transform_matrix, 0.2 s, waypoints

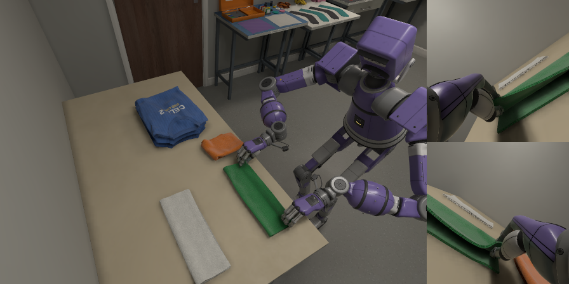R 604 -115 830, 57 0 -82, 82 -1 57, 0, tips 19 38 126, 19 54 126, 4 47 125, -12 47 122. L 604 189 832, 57 0 -82, -82 0 -57, 0, tips 16 -43 122, 21 -57 125, 4 -57 125, -12 -52 122. Base. Camera 1061 418 1697, -34 -60 -73, -88 48 2
right matrix: 0.005 0.823 0.569 0.604 1.000 -0.006 0.000 -0.115 0.003 0.569 -0.823 0.830; gripper: 0.000; thumb: 0.019 0.038 0.126; index: 0.019 0.054 0.126; middle: 0.004 0.047 0.125; ring: -0.012 0.047 0.122
left matrix: 0.000 -0.819 0.574 0.604 -1.000 0.002 0.001 0.189 -0.002 -0.574 -0.819 0.832; gripper: 0.000; thumb: 0.016 -0.043 0.122; index: 0.021 -0.057 0.125; middle: 0.004 -0.057 0.125; ring: -0.012 -0.052 0.122
base: 0.000 0.000 0.000

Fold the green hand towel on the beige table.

right matrix: 0.004 0.818 0.575 0.604 1.000 -0.006 0.001 -0.115 0.004 0.575 -0.818 0.830; thumb: 0.018 0.066 0.114; index: 0.020 0.039 0.120; middle: 0.005 0.041 0.122
left matrix: 0.000 -0.818 0.575 0.603 -1.000 0.001 0.001 0.190 -0.002 -0.575 -0.818 0.831; thumb: 0.017 -0.057 0.116; index: 0.020 -0.045 0.120; middle: 0.004 -0.052 0.123
